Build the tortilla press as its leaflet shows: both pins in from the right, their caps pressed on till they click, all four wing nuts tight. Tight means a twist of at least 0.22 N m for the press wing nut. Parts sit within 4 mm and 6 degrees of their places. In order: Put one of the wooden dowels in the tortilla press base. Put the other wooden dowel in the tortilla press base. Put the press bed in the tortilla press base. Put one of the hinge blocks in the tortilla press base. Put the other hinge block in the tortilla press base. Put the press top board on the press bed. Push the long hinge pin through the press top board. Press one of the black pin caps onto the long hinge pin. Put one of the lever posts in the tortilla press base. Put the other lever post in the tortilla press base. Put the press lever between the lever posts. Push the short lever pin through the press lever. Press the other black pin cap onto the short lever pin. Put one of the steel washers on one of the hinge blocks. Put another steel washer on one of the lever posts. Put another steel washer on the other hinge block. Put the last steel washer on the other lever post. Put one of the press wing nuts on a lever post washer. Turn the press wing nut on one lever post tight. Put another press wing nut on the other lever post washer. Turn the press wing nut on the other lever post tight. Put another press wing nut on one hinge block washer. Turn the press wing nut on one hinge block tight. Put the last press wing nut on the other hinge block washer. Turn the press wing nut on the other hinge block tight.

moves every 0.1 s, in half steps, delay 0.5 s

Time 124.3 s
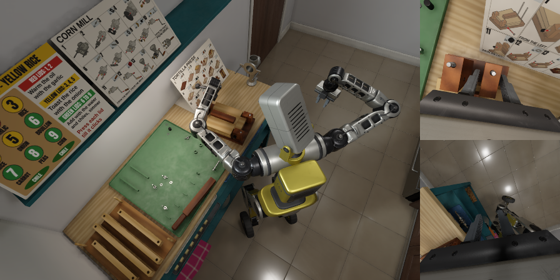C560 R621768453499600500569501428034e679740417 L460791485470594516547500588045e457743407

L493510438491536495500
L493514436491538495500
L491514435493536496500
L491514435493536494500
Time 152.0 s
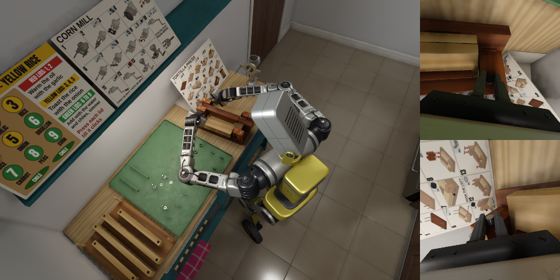C560 R466794490439571536562571466019e572752467 L453794464516569570414474544018e443764354

hold
hold
R503500505501500498515 L497500495500500500512
hold
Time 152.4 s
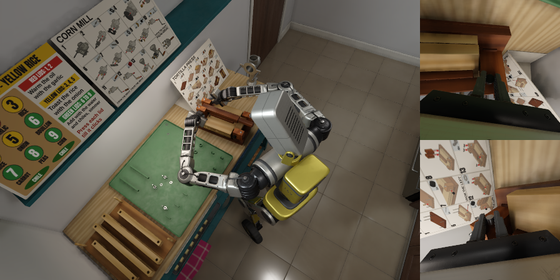C560 R466793490438571534562571467019e572752467 L453794463516568571414474544018e442764352

hold
R501500502
R511490497 L497492487
R529470487 L491472466
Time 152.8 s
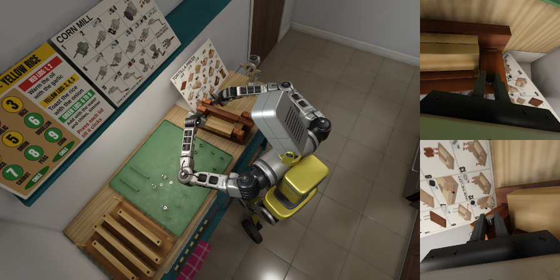C560 R466793490438571534562571467027e572752467 L453794463516568571414474544020e442764352

R553460482497500497500 L477472443494506507500
R579470479493500490500e565470520 L459494424487514517500
R597480480490500483500 L450512413485520523500
R604484479489500480500 L447520408483524524500
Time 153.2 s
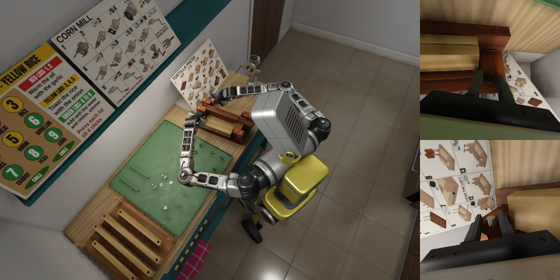C560 R467793490438571534563570467034e573752468 L453793462516568571414474544030e442764351

R605486480489500480500 L445522409481526524500
R605484482489500480500 L442522411481526524500
R607484482490500478500 L443522409481526522500
R607484481490500478500 L443522407480526519500
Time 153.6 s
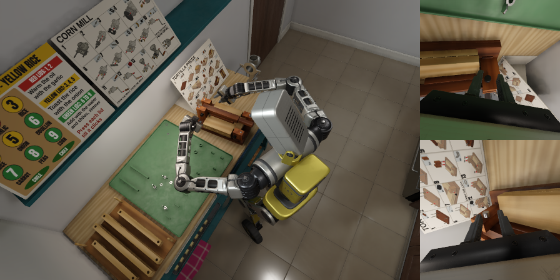C560 R483785486443576531567565464034e587746472 L445791446514575565422468554030e439759339

R605486480489500480500 L445520408480526519494
R605484480489500480500 L445520409480528519500
R607482481489500480500 L445520409481528517500
R607482481487500480500 L443522407479528515500
